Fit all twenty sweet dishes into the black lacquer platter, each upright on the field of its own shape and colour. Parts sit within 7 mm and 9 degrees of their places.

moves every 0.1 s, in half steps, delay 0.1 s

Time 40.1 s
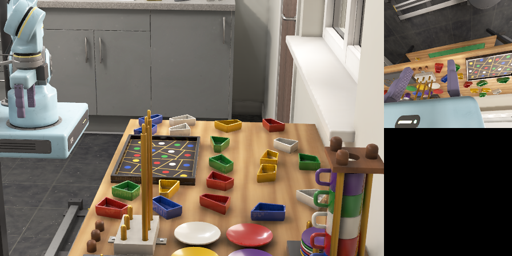C519 R404615617500600501506499600072e387518682

hold
B500495500
B500482500
B500467500
B500455500
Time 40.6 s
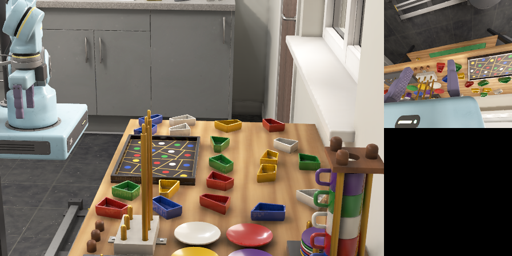C519 R404615613500600501506499600072e387518679

B500451499
B500454499
B500466500
B500482500
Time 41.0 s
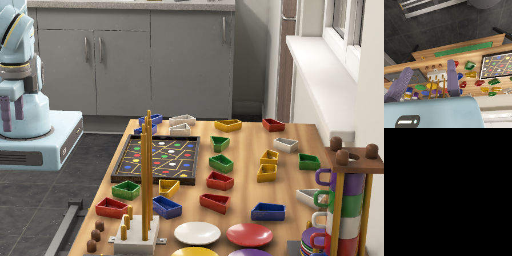C519 R403615592500600501506499600072e386518659

hold
hold
hold
hold
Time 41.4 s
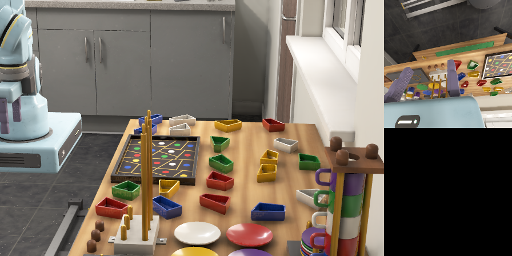C519 R403615590500600501506499600072e386518654

hold
R505504504500498500460
R516510509500496500460
R538522519500488500460
R560536529500480500460
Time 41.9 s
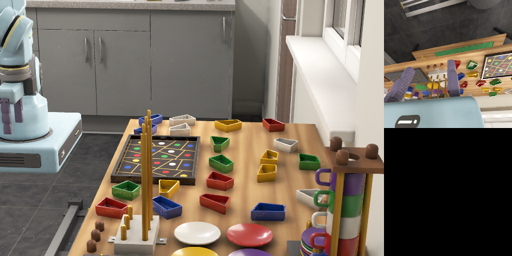C519 R404616591500600501505499600063e386518654

R581552537500474500462
R597560538500470500500
R605564533500468500500
R605564527500468500500
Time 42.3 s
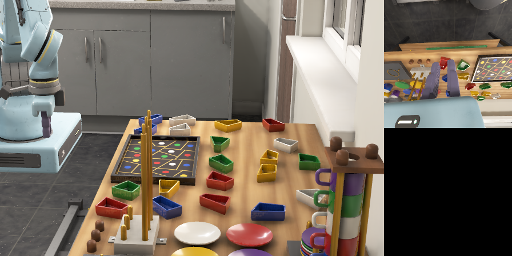C519 R420626598500600501486499599013e393520651

R607564519501466498500
R606562513501468498500
R605562504498468499500
R609564497498466499500
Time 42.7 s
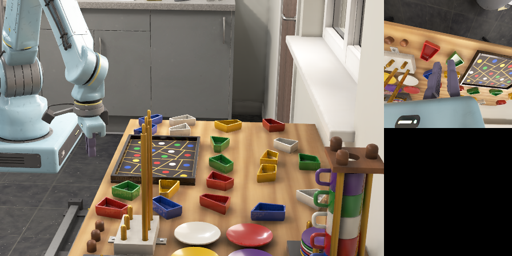C519 R443640602500600501462499593013e406528641

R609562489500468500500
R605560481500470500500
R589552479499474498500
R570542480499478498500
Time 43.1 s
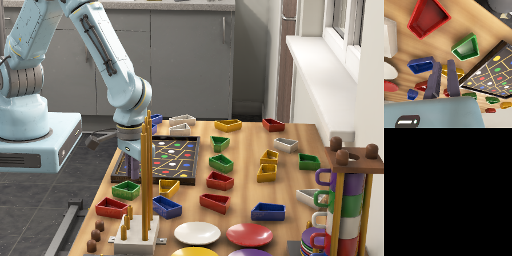C519 R467654601499600501441499581013e423542631

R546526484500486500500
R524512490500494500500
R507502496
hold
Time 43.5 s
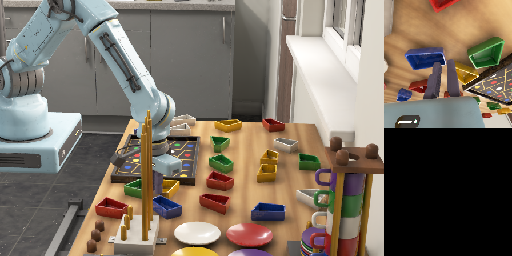C519 R478660598499600501432499573013e430551627

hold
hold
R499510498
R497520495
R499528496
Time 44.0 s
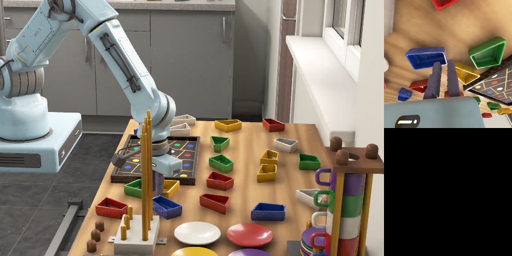C519 R478662597500600501432499573013e431552626

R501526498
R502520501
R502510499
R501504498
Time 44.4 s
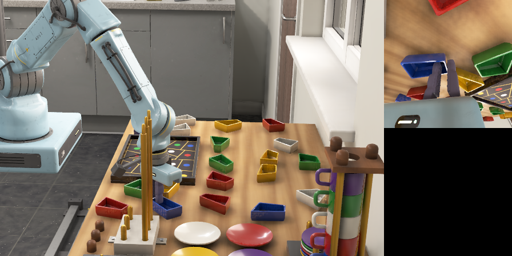C519 R478666597500600501432499573013e432554625

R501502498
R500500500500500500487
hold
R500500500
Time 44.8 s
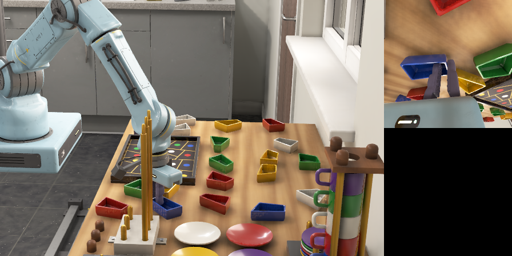C519 R478667596500600501432499573010e432555625

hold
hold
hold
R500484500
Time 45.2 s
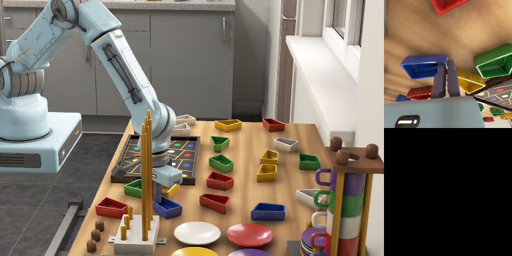C519 R478667596500600500432500573004e432555625

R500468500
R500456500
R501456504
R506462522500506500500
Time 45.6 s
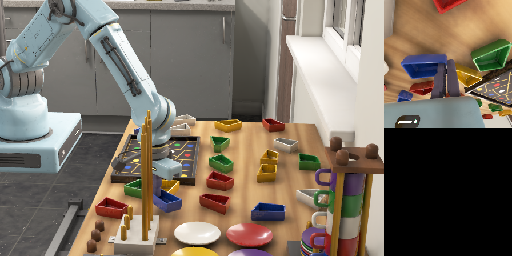C519 R478661596500600501432499573004e430551626

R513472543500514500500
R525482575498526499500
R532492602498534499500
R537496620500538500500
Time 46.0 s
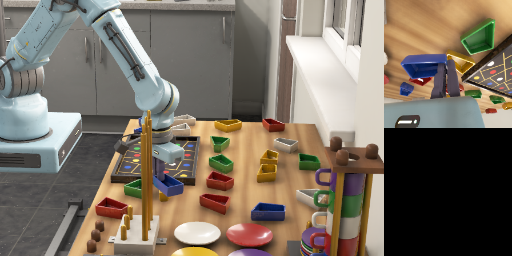C519 R481655606500600500441500580004e431545634

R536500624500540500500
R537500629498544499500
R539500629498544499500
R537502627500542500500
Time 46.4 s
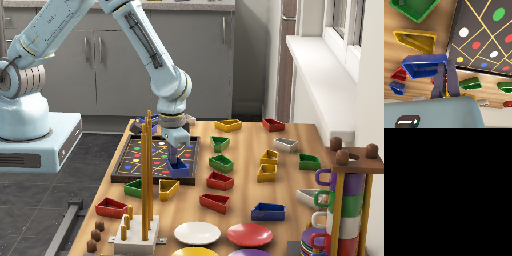C519 R488655633500600499468501595004e440541652

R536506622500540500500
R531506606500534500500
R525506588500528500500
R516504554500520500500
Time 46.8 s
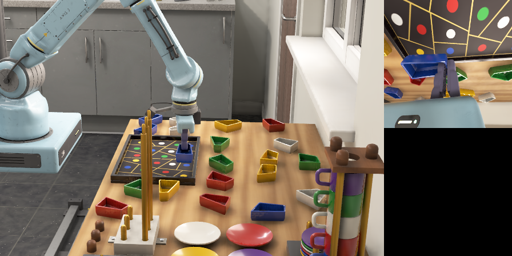C519 R496655659499600498497502600004e447540671

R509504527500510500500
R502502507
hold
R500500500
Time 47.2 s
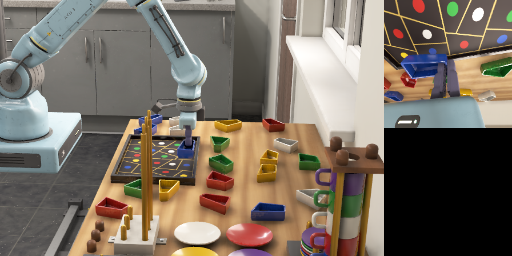C519 R498656666499600498506502600004e449541677

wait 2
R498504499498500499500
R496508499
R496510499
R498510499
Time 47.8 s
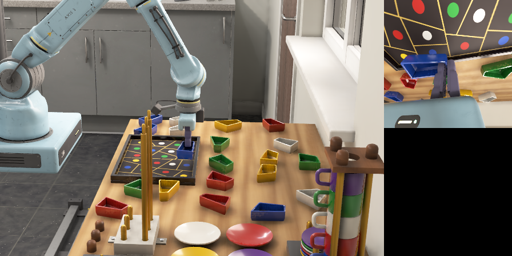C519 R498658666500600498506502600004e450541677

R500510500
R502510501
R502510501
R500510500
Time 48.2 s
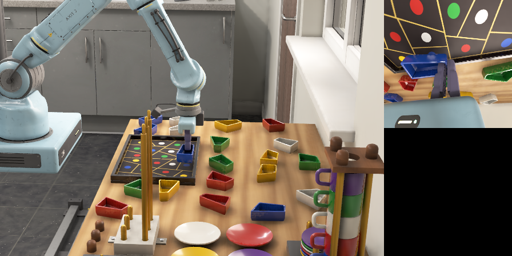C519 R498660666500600498506502600004e451542677

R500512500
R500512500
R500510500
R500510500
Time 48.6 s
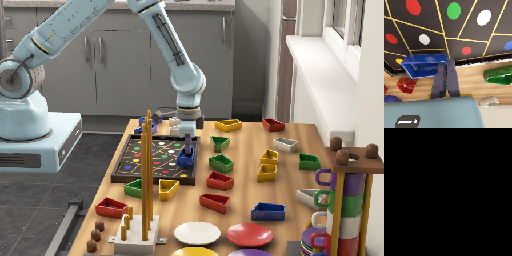C519 R498662666500600498506502600004e452544676

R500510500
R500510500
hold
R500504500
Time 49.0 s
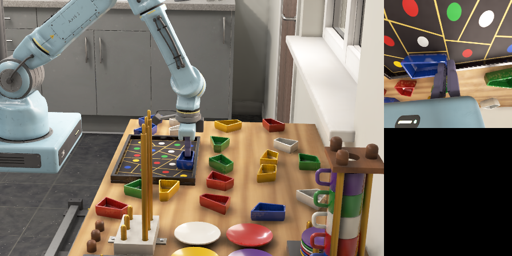C519 R498664666500600498506502600004e454545676

R500502500500500500510
R500500500500500500507
hold
hold
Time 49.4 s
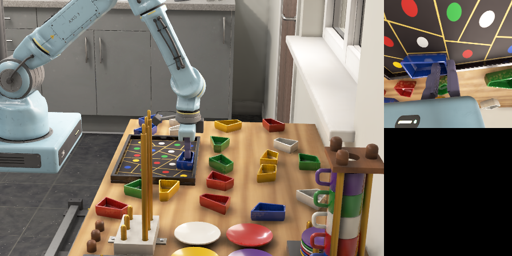C519 R498665666500600498506502600013e454546676

hold
hold
R499488502
R501476504
R501470504
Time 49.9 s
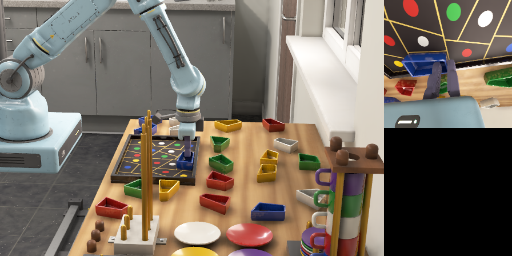C519 R498663666500600498506502600013e453545676

R506470502500502500504
R519476497502512499500
R539486494507524498500
R567494490513542497500
